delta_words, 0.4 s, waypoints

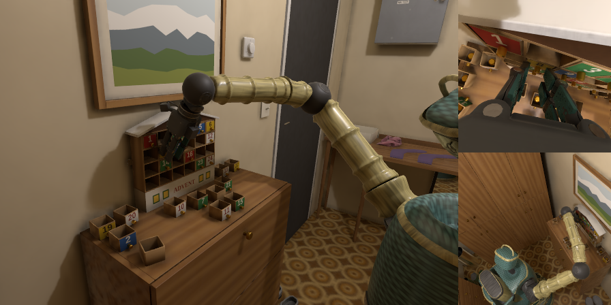R -171 276 820, -40 87 29, 59 0 81, 29. Camera 468, 1 32 95, 100 -3 0

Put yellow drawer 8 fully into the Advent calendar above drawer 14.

R right 29 down 5 near 13 tipaway 0 open 1
